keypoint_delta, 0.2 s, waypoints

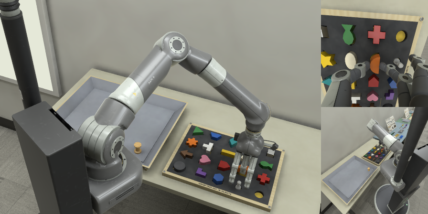R 369 1176 1064, -1 100 -3, -39 -3 -92, 22, tips 0 -24 176, 30 100 173, 0 22 178, -30 100 174. Base. Camera 2042, 1 64 77, 100 -2 0

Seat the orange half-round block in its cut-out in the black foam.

R500502500494500487506501513t500505499i500500500m500492498r500500500 B500500500
